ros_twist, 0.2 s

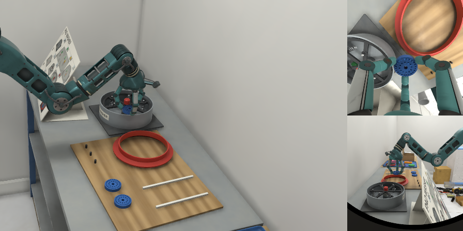R 588 67 140, -1 0 -100, -89 -46 1, 49, tips 0 -31 152, 29 17 152, -29 17 152. Base. Camera 75 -1301 945, 40 78 -49, 91 -39 13

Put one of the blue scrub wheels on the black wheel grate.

twist: {linear: {x: 0.134, y: 0.189, z: 0.006}, angular: {x: -0.01, y: -0.02, z: 0.16}}
gripper: {position: 0.034}
thumb: {thumb_x: 0.000, thumb_y: 0.000, thumb_z: 0.000}
index: {index_x: 0.000, index_y: 0.000, index_z: 0.000}
middle: {middle_x: 0.000, middle_y: 0.000, middle_z: 0.000}
cmd_vel: {linear: {x: 0.000, y: 0.000}, angular: {z: 0.00}}
